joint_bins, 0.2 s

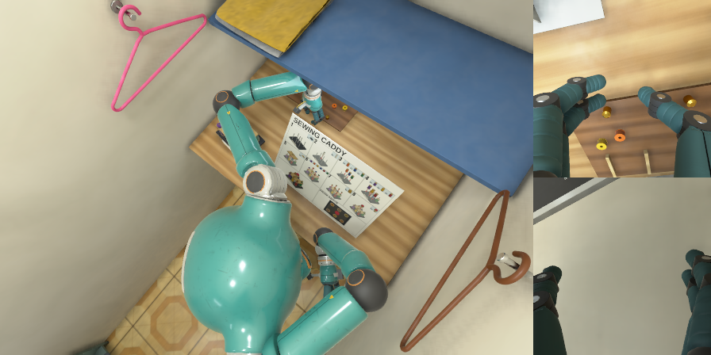R joints 136 -11 -124 101 131 -114 39, 266 -113 109, 17 -99 -1, 35 7 -93, 126, tips 0 -75 146, 12 74 147, -12 74 147. L joints -44 60 66 115 -93 94 118, 157 605 74, 1 -1 -100, -65 76 -2, 34, tips 0 26 145, 12 -25 146, -12 -25 146. Torso joints 415. Base. Camera 162 35 1073, -15 28 -95, 99 10 -13

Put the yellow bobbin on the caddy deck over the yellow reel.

128 128 128 128 128 128 128 255 128 128 128 128 128 128 128 128 128 144 155 110 98 128 122 127 67 128 128 128 128 128 128 128 128 128 128 128 128 128
